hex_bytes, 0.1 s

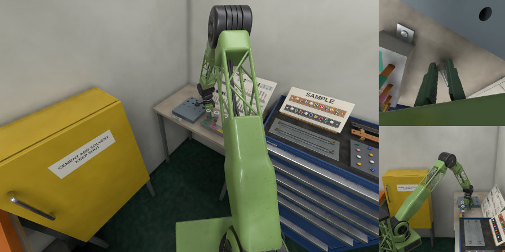R 153 731 841, 20 98 -8, -8 10 99, 18. Base. Head -5 44. Camera 741, 0 69 72, 100 0 0

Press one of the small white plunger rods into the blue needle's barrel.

7AD82C7B183C84A7B3FFF800800800800800
